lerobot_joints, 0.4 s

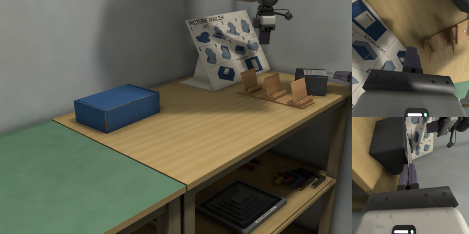R joints 16 45 -110 48 -131 -88 91, 230 -359 76, 58 82 0, 0 0 100, 0. L joints 46 0 -90 77 47 -81 -4, 385 -108 177, 0 0 -100, -100 -10 0, 0. Torso joints 671. Base. Camera -1210 223 488, 93 2 -37, 1 -100 -2
{"right_j1.pos": 16.5, "right_j2.pos": 44.7, "right_j3.pos": -109.7, "right_j4.pos": 47.7, "right_j5.pos": -131.0, "right_j6.pos": -88.0, "right_j7.pos": 90.9, "right_grip.pos": 0, "left_j1.pos": 46.3, "left_j2.pos": -0.1, "left_j3.pos": -89.8, "left_j4.pos": 77.2, "left_j5.pos": 46.9, "left_j6.pos": -81.4, "left_j7.pos": -3.8, "left_grip.pos": 0, "t1.pos": 670.7, "forward.pos": 0.0, "left.pos": 0.0, "turn_left.pos": 0.0}

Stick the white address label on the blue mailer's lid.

{"right_j1.pos": 17.8, "right_j2.pos": 48.6, "right_j3.pos": -110.0, "right_j4.pos": 55.0, "right_j5.pos": -131.7, "right_j6.pos": -85.7, "right_j7.pos": 88.7, "right_grip.pos": 3, "left_j1.pos": 46.2, "left_j2.pos": -0.1, "left_j3.pos": -89.9, "left_j4.pos": 77.2, "left_j5.pos": 46.9, "left_j6.pos": -81.4, "left_j7.pos": -3.8, "left_grip.pos": 0, "t1.pos": 670.9, "forward.pos": 0.0, "left.pos": 0.0, "turn_left.pos": 0.0}
